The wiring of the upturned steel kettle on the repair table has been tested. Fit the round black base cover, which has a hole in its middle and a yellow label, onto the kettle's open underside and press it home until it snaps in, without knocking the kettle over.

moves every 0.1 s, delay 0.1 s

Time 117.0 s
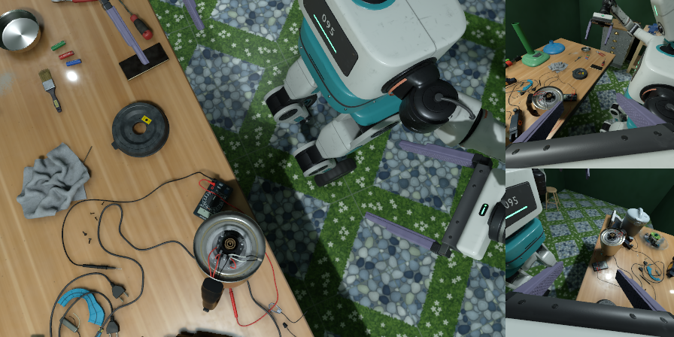C578 R456679354542568440421494439128e456674451 L556662281435563542544487589128e651667280

hold
R498503500500501500500
R496507499500503500497
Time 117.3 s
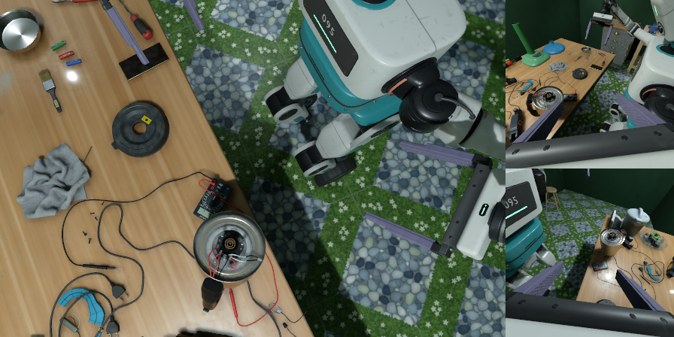C578 R455679354541568439421494439128e456674451 L556662281435563542544487589128e651667280

R491515499500507500500
R486523499500511500493
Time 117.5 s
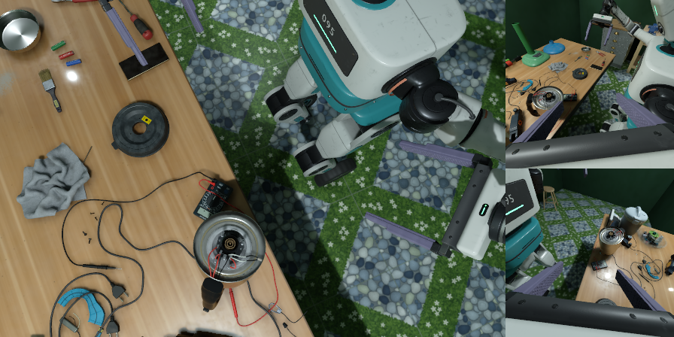C578 R454683354538568437418494443125e457676453 L556662281435563542544487589128e651667280

R481530498500514499500
R478535497501517499497
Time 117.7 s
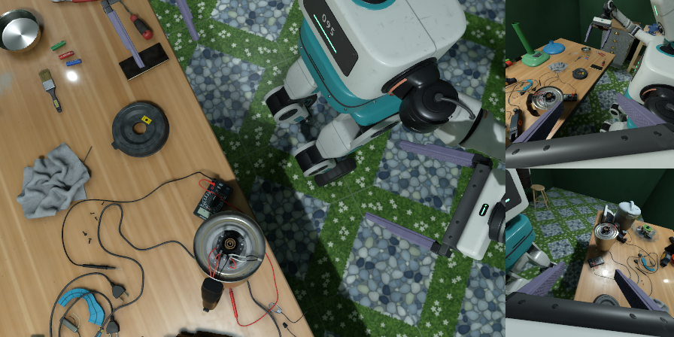C578 R450689354532568434412494452121e458679457 L556662281435563542544487589128e651667280

R477536498501518500500
R477536499500518500496
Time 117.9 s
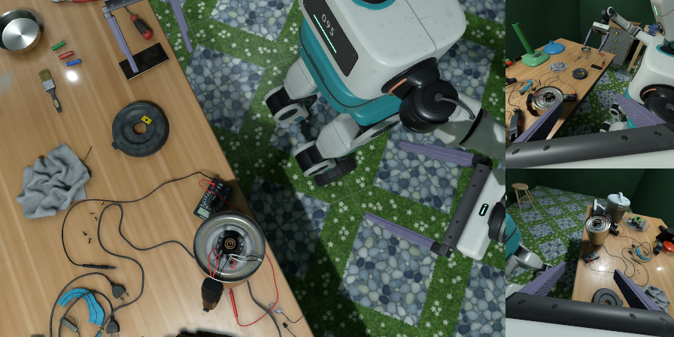C578 R444697353523568431407495465118e460681461 L556662281435563542544487589128e651667280

R477536499500519500500
R477535498500519500500
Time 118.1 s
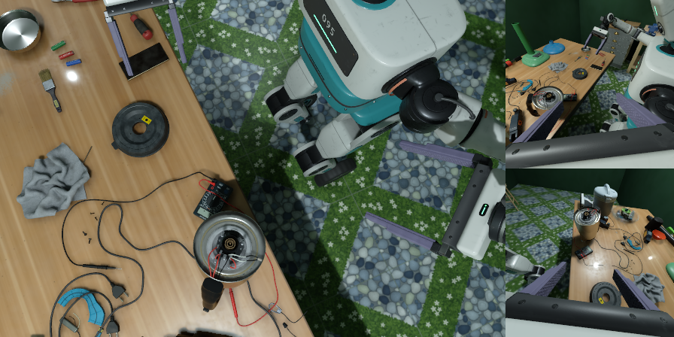C578 R439705353512568428402495479114e462684465 L556662281435563542544487589128e651667280

R478534498500518500500
R478534499501518500494
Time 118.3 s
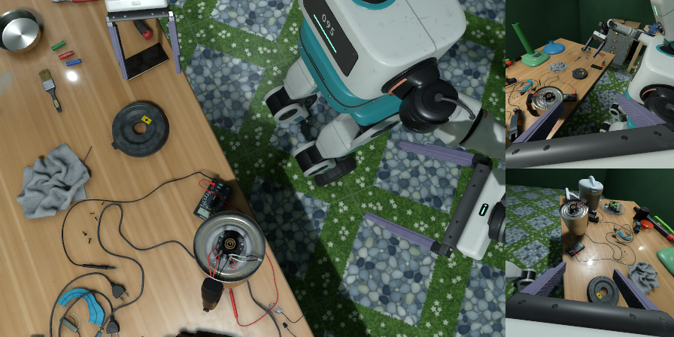C578 R434713352502568427400495493114e464686467 L556662281435563542544487589128e651667280

R478534500501518499500
R478534500500519500500
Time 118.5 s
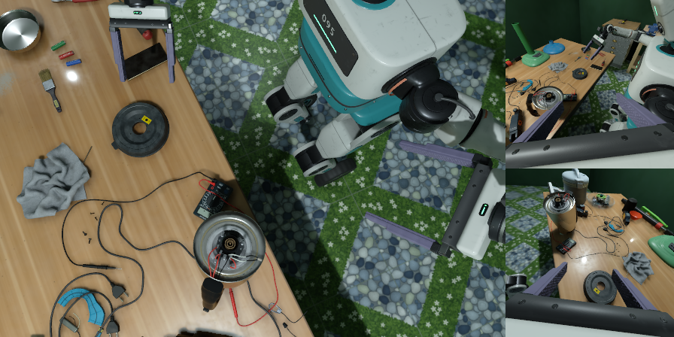C578 R429721352493569428400496506108e465688468 L556662281435563542544487589128e651667280

R477534500500519500500
R478534500501518500494e500507498
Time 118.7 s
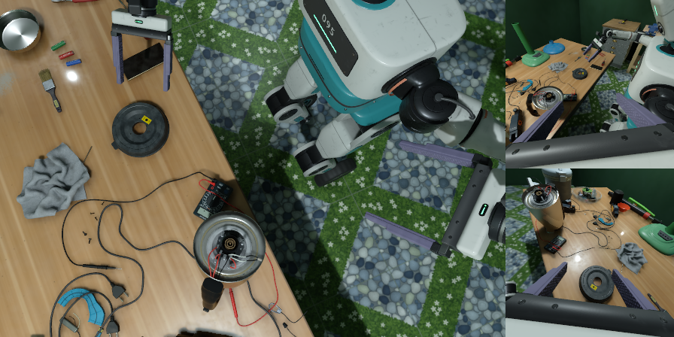C578 R424728352482569430402496521108e465690468 L556662281435563542544487589128e651667280

R478535500501518500500e498507494
R478535501500519500497
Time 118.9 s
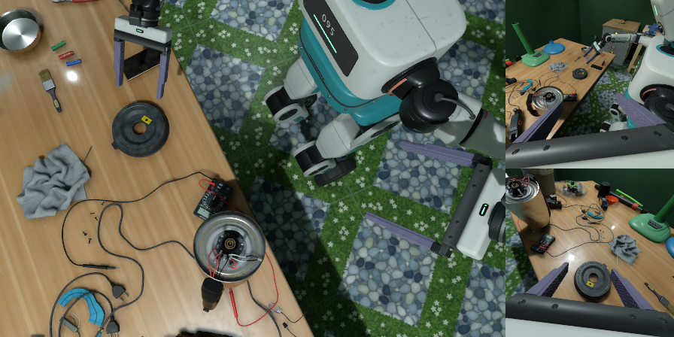C578 R419736352473570433406496534102e465691467 L556662281435563542544487589128e651667280

R478535501500519500500
R478536501501518500496
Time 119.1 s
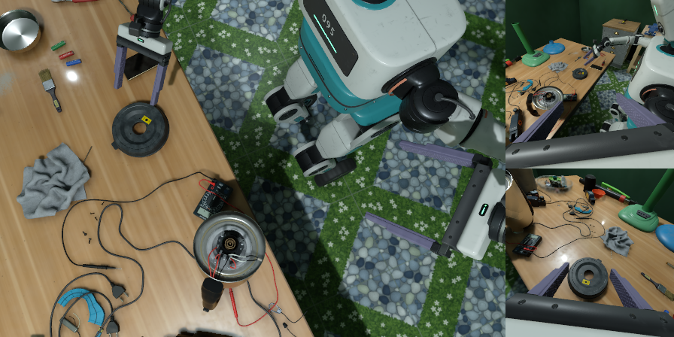C578 R415744352464570438412497547099e464695465 L556662281435563542544487589128e651667280

R477536501501519500500
R477537502500519500500
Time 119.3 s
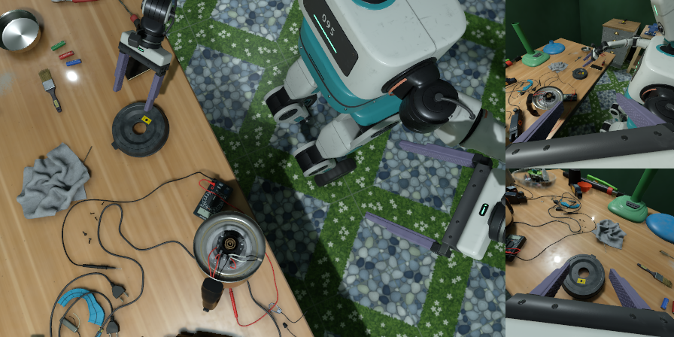C578 R409752352456570444419496559095e464699461 L556662281435563542544487589128e651667280

R479534502500517500500
R481531502501515500497
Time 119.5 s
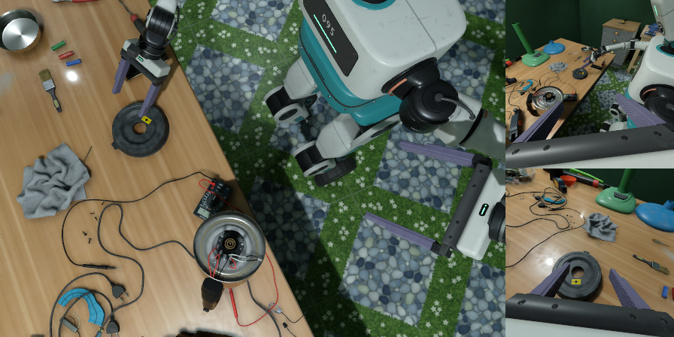C578 R405760353449570450428497569095e464705457 L556662281435563542544487589128e651667280

R485524502501512500500
R491516502500508500500
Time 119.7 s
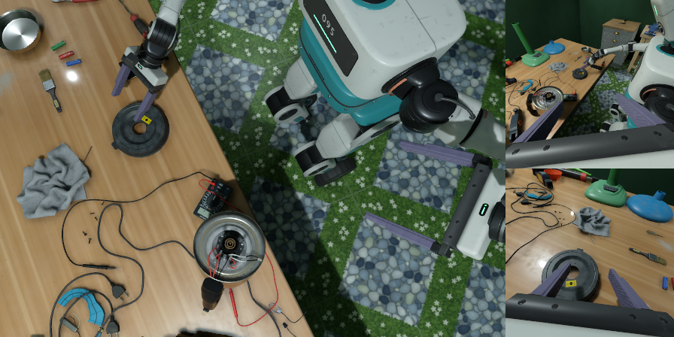C578 R401766353445571456435496576092e464708453 L556662281435563542544487589128e651667280

R495508501500505500500
hold
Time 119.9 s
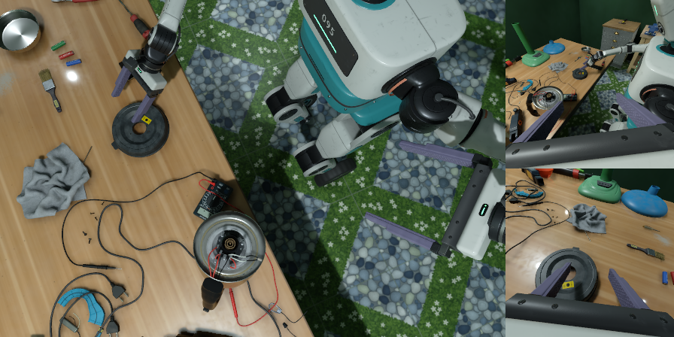C578 R400768353443571458438497578092e465710451 L556662281435563542544487589128e651667280

hold
hold
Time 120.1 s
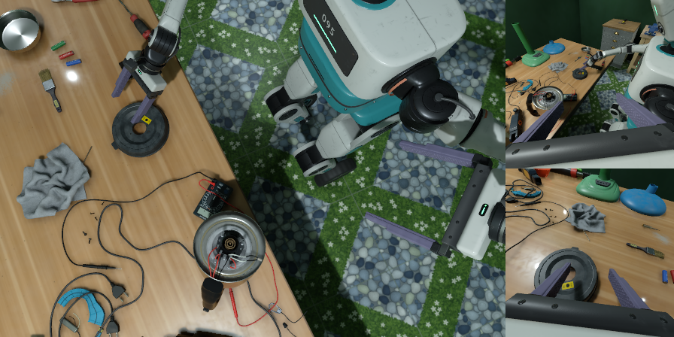C578 R400768353443571458438497578092e465710451 L556662281435563542544487589128e651667280

R499505499
R497511496
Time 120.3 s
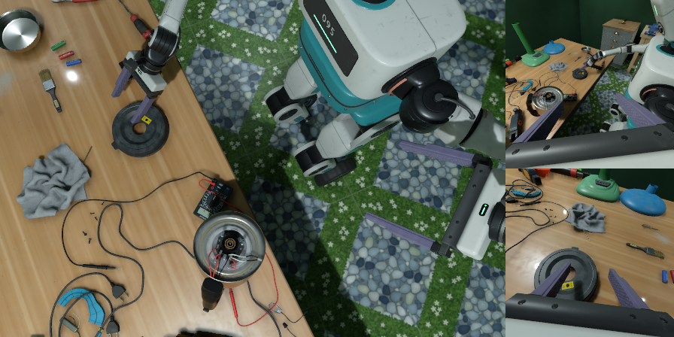C578 R400769353443571458438496578092e465710451 L556662281435563542544487589128e651667280

R497517495500499500500e499504492
R497520495e500505492
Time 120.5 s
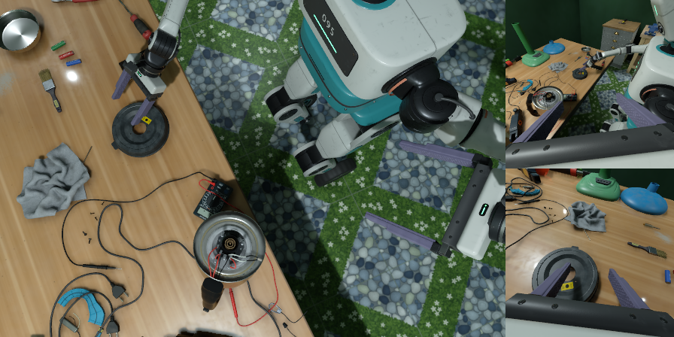C578 R399773352443571458438497578092e464711449 L556662281435563542544487589128e651667280

R498518497
R500514498
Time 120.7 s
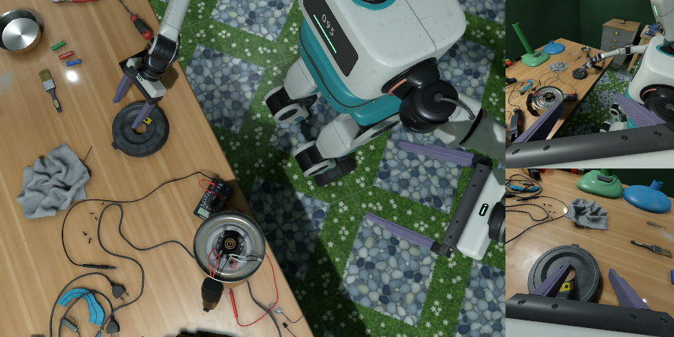C578 R399777351443571458437496578092e465713447 L556662281435563542544487589128e650667280

R501507500
hold
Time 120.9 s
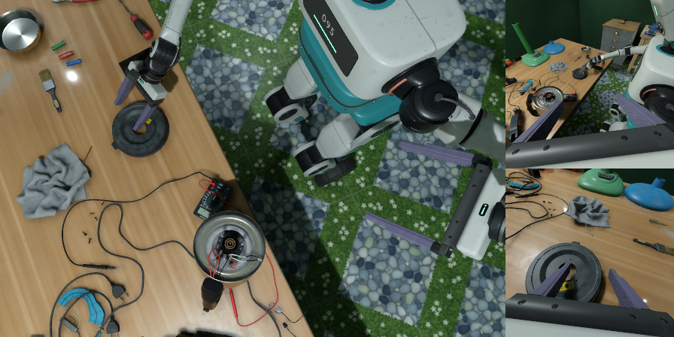C578 R399779351443571458437497578092e465714447 L556662281435563542544487589128e650667280

hold
R499500500500500500460
R499500500500500500460
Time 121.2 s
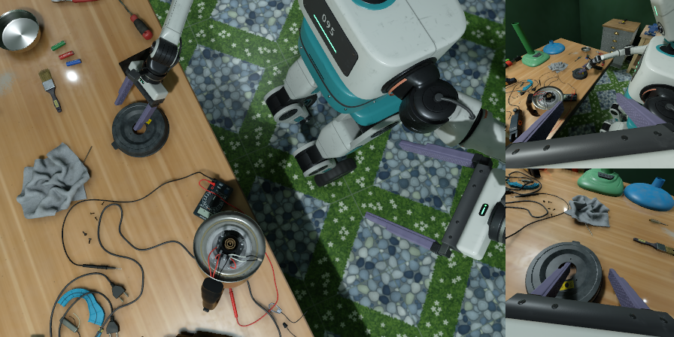C578 R399779351443571458437496578092e465714447 L556662281435563542544487589128e650667280

R500500500500500500460
hold
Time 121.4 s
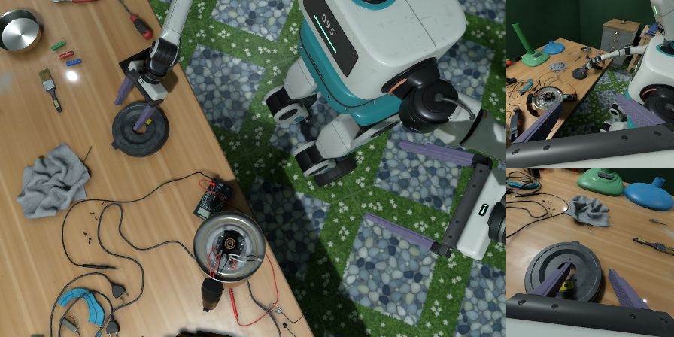C578 R399779351443571458437497578092e465714447 L556662281435563542544487589128e650667280

hold
R500500500500500500475
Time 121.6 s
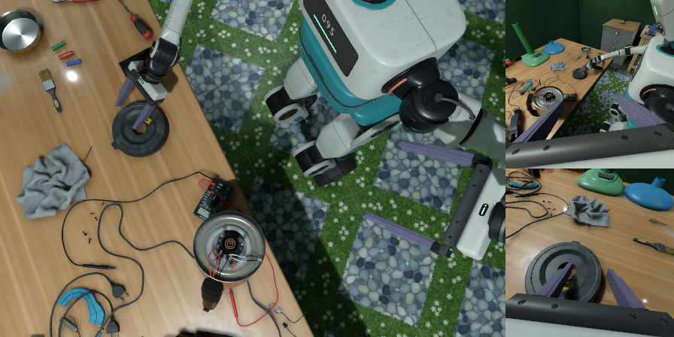C578 R399779351443571458437496578066e465714447 L556662281435563542544487589128e650667280

hold
hold
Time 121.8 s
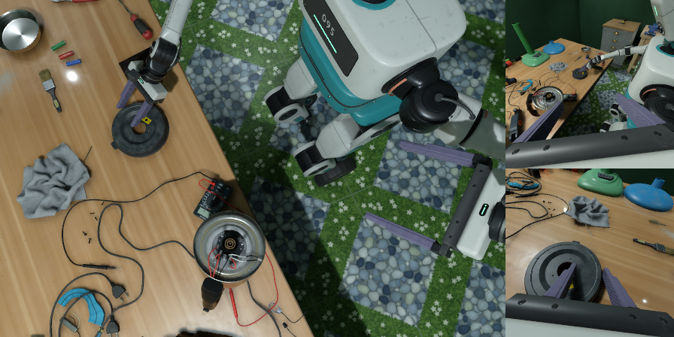C578 R399778351443570458437496578064e465714447 L556662281435563542544487589128e651667280

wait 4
R501495499
R503487497
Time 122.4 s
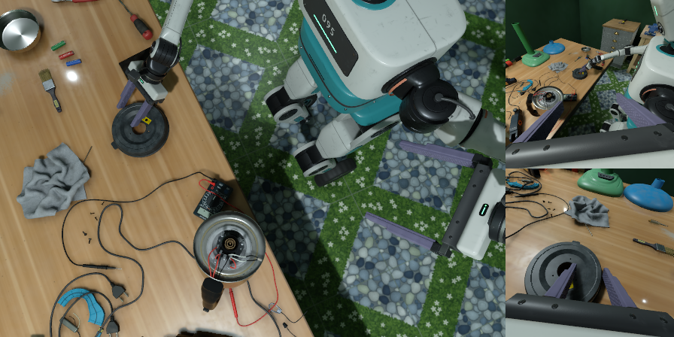C578 R399778351443571458437496578064e465714447 L556662281435563542544487589128e651667280

R505475492499499500500
R510467486499498501500
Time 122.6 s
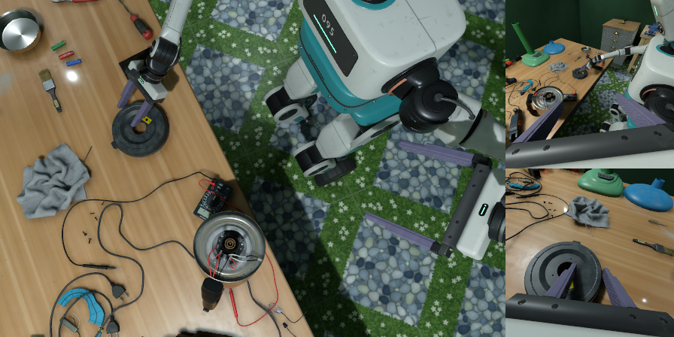C578 R400775350443571458437497578064e464712447 L556662281435563542544487589128e651667280

R517464478498495501500
R522463471498493502500e493489494
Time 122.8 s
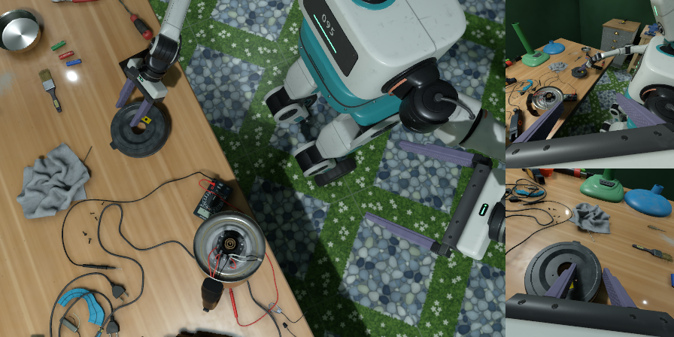C578 R403767346444570456436497576064e463710447 L556662281435563542544487589128e650667280

R525464467498492502500
R526465466497491502500
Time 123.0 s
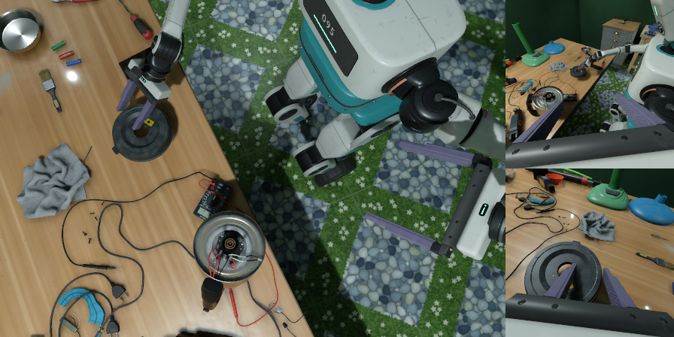C578 R408759339445568451431496573064e462708445 L556662281435563542544487589128e650667280

R527465466497491502500
R526465466497491502500
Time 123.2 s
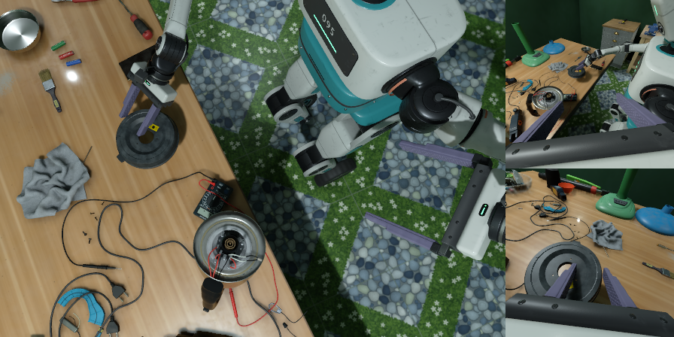C578 R414751332448566446426497568064e460707442 L556662281435563542544487589128e651667280

R527465466497491502500
R526465466497491503500e493489482
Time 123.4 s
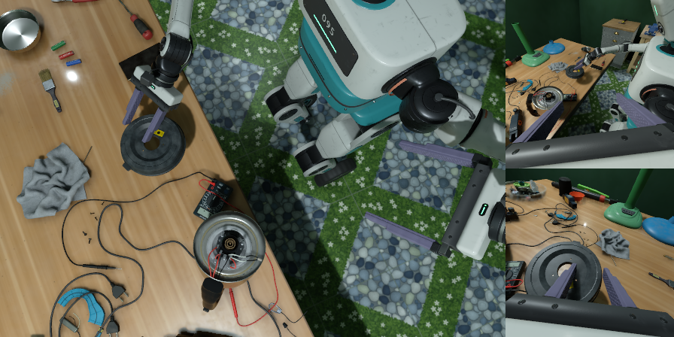C578 R420743324451564442422497563064e459705437 L556662281435563542544487589128e651667280

R527465466496490502500
R527465466496490502500
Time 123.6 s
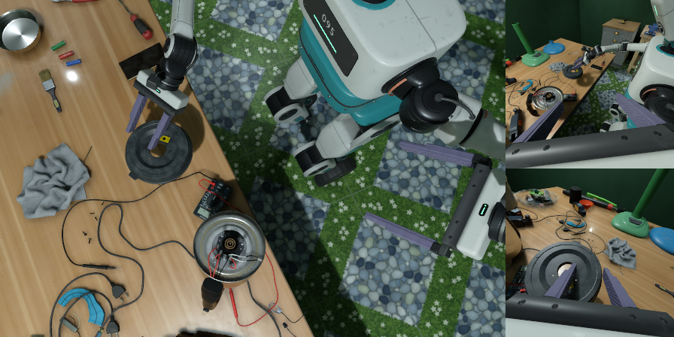C578 R426735317454562437418496557064e458702433 L556662281435563542544487589128e651667280

R527465467497491502500
R527465467497491502500
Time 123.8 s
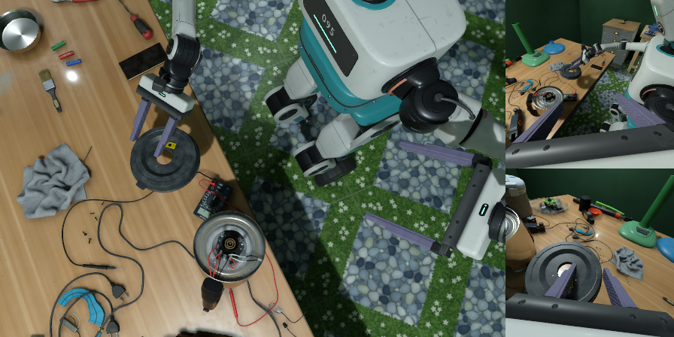C578 R432728309457559432414497551064e457700428 L556662281435563542544487589128e651667280

R528467466497491502500
R529469465496491503500
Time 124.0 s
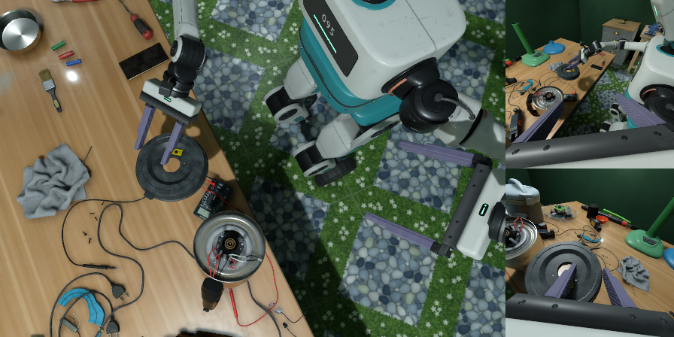C578 R438720302461557428411496545064e456698422 L556662281435563542544487589128e651667280

R531475463495491504500e501491473
R533481460494492504500
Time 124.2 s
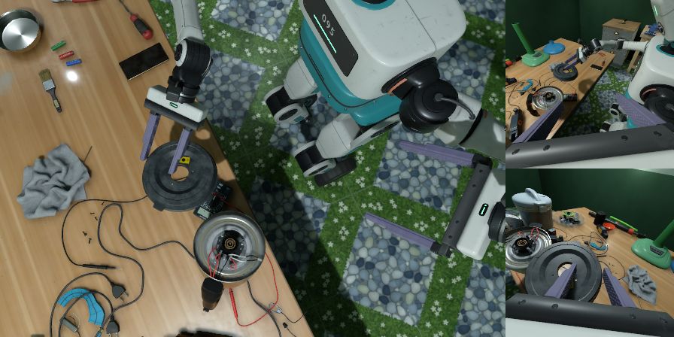C578 R445713294465554424408495538064e456696415 L556662281435563542544487589128e650667280

R534491459493493504500
R535498459492493504500
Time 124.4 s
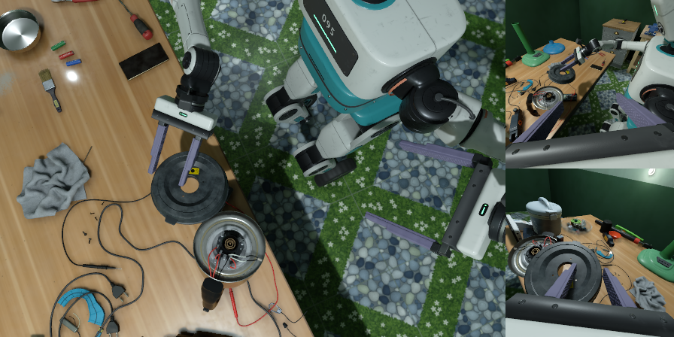C578 R452710285468550419406494533064e458697408 L556662281435564542544487589128e650667280

R534504459491494504500
R534507460491494504500
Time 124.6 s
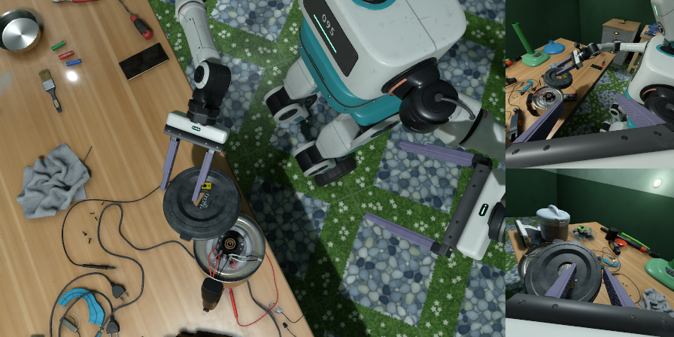C578 R460710276471544415405493529064e462700402 L556662281435564542544487589128e651667280

R529510464493495503500e517515474
R523511470495497502500e516511478
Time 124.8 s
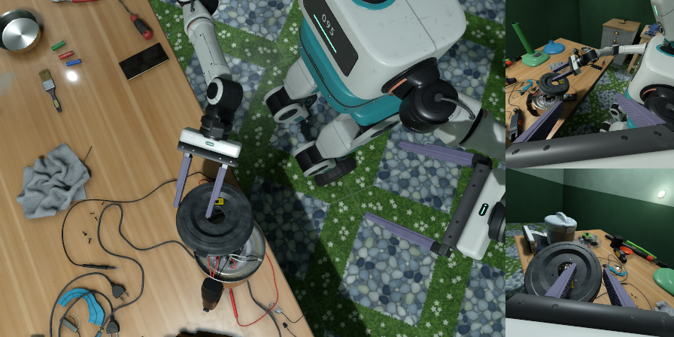C578 R467712267473538411404491525064e466704396 L556662281435564542544487589128e650667280

R515510479497498501500
R508507487498499501500
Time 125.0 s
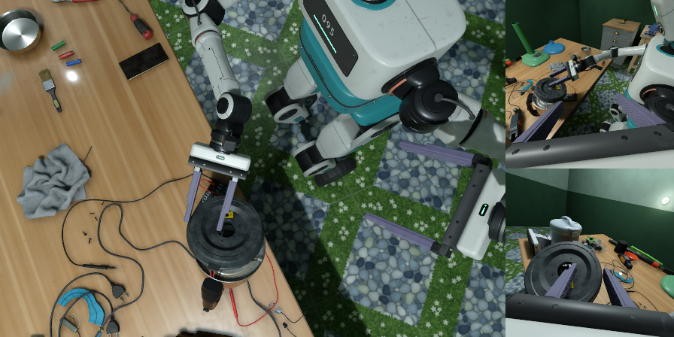C578 R472714260475535410403491524064e469706392 L556662281435563542544487589128e651667280

R503505495
R501502499
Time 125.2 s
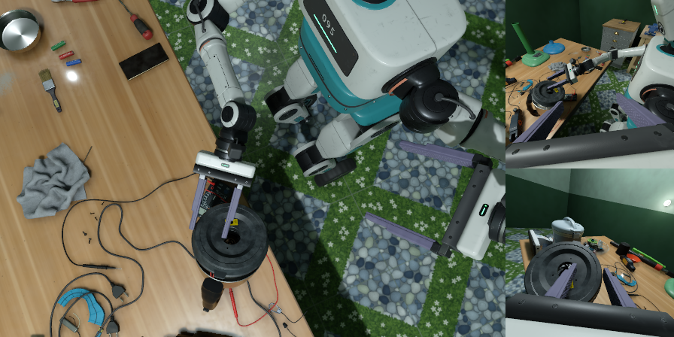C578 R473716258475534409403490523064e470707391 L556662281435563542544487589128e651667280

hold
hold
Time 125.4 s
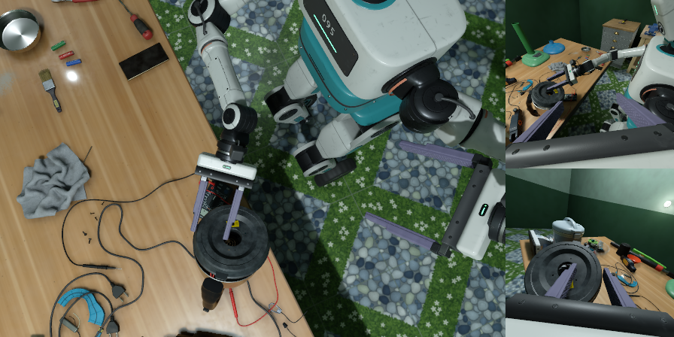C578 R473716258475533409403490523064e470707391 L556662281435563542544487589128e651667280

hold
R503502498501501501500e490473496
R500506498502502502500e484449493
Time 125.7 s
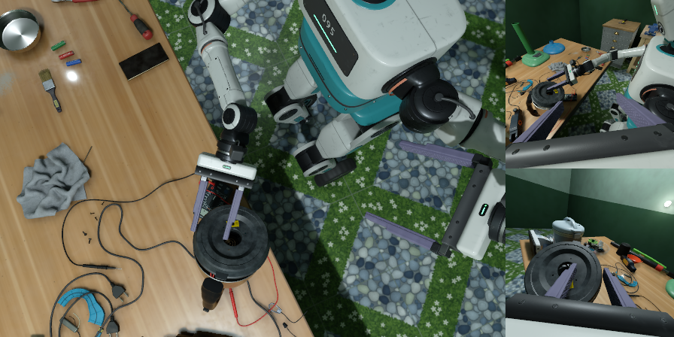C578 R474716258475534409403491523064e468702390 L556662281435563542544487589128e651667280

R496507499e488452495
R496506499501500500500e494466497
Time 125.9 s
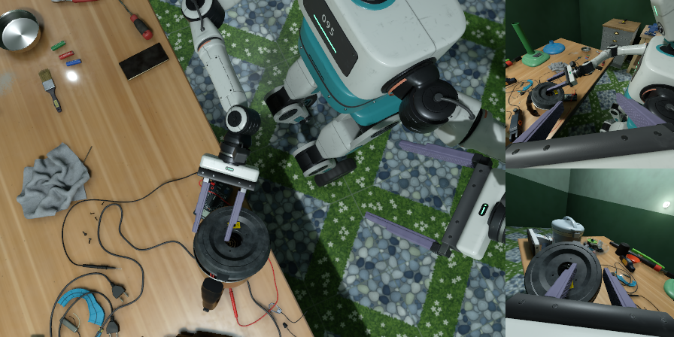C578 R473718258472534410404488525064e466691388 L556662281435563542544487589128e650667280

R497504499e499482495
R498502498e500492498
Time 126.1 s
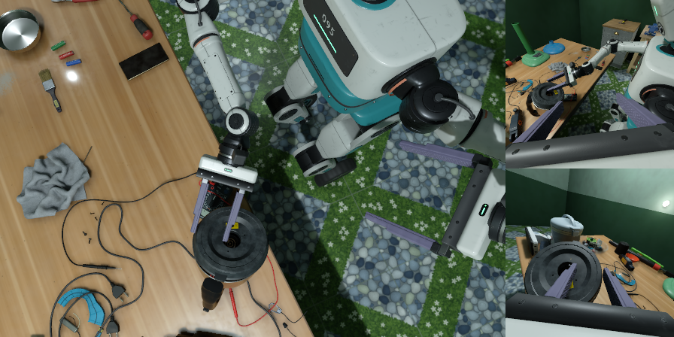C578 R473719257472534410404488525064e465687388 L556662281435563542544487589128e650667280

R499501497501500500500
R500500497502500500500
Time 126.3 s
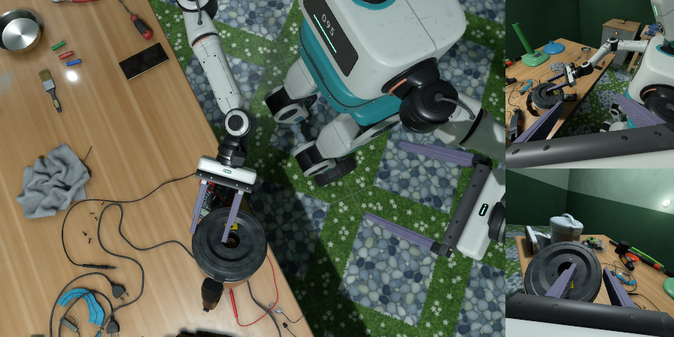C578 R472720257472535410404488525064e465686387 L556662281435563542544487589128e651667280

R500499497503500499500
R499500497504500498500
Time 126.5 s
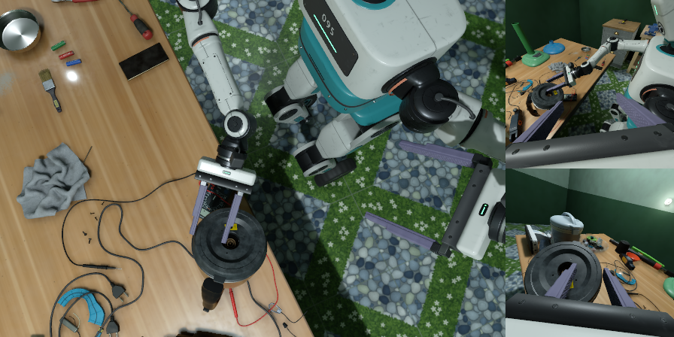C578 R472720256473537411404487524064e466684386 L556662281435563542544487589128e651667280

R499501498504501498500
R500503499504501498500
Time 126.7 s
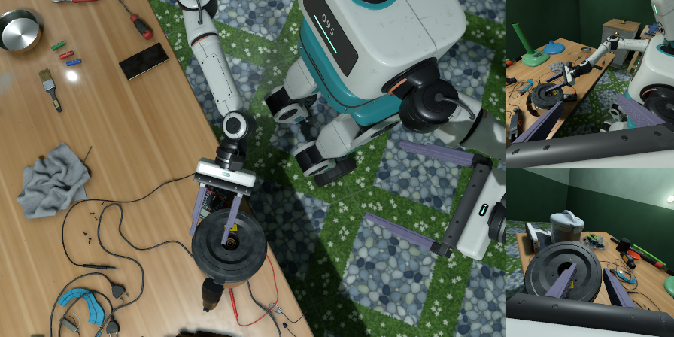C578 R472720256473540412404488524064e466682385 L556662281435563542544487589128e651667280

R499503499504500498500
R500504499504500499500
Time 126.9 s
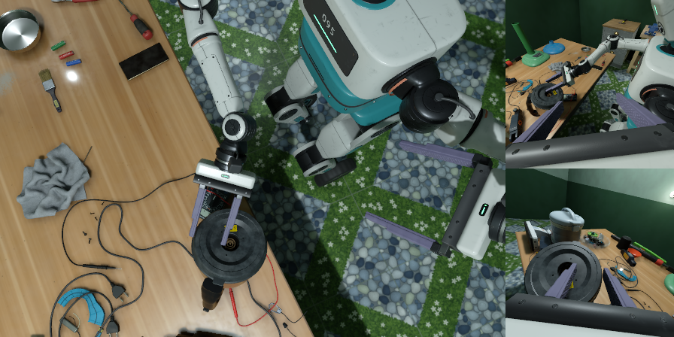C578 R472720255473543414404489524064e467680384 L556662281435563542544487589128e651667280

R500503500503500499500
R500503500502500499500
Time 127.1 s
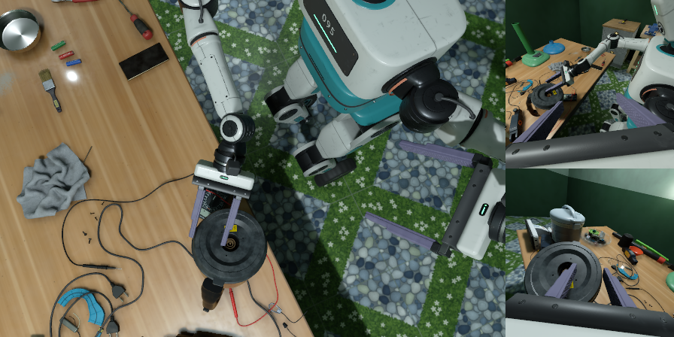C578 R472720255474546415403489524064e467679383 L556662281435563542544487589128e651667280

R499503500
hold
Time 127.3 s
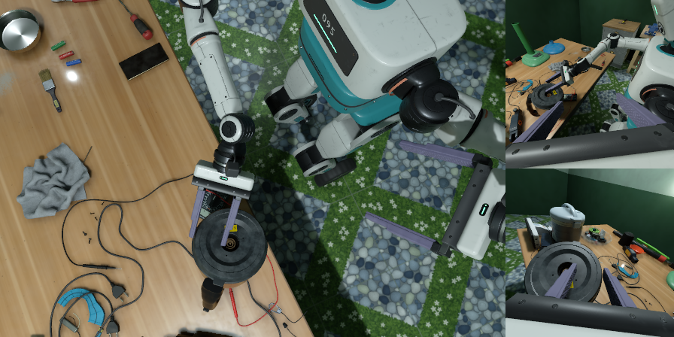C578 R472720255475547415403490524064e467678383 L556662281435563542544487589128e651667280

hold
R500500502499500502500
